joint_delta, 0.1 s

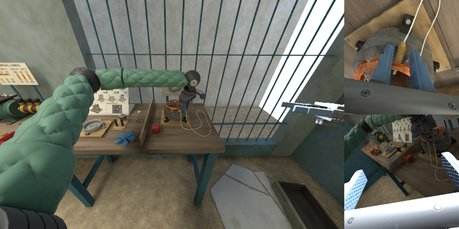R joints 27 39 7 126 -66 71 -9, 603 -254 303, 20 98 -7, 93 -21 -29, 110. L joints 101 39 -97 105 -95 91 -50, 788 153 124, 18 14 -97, -89 44 -11, 24. Torso joints 512. Camera 137 36 493, 80 26 -54, 31 -95 1

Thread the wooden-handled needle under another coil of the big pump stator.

L511502512503514511500495
